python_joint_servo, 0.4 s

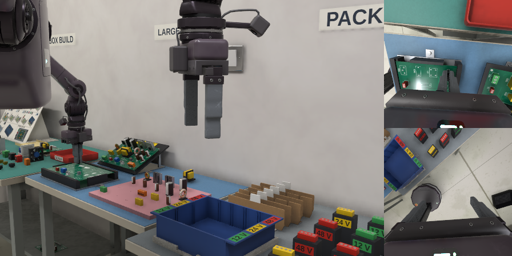R joints -4 126 0 113 -69 31 120, 389 -424 322, 0 0 -100, 0 -100 0, 110. L joints 72 110 -116 92 -46 5 16, 172 614 36, 0 0 -100, 84 54 0, 4. Torso joints 808. Base. Camera 230 -999 409, 24 96 -16, 97 -24 0
right.servo_j([-0.071, 2.204, -0.004, 1.980, -1.210, 0.537, 2.102])
right.gripper.move(0.110)
left.servo_j([1.251, 1.922, -2.030, 1.614, -0.801, 0.081, 0.271])
left.gripper.move(0.004)
torso.move(0.808)
base.move(0.000, 0.000, 0.000)

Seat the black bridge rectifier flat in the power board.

left.servo_j([1.251, 1.922, -2.033, 1.614, -0.797, 0.083, 0.271])
left.gripper.move(0.019)
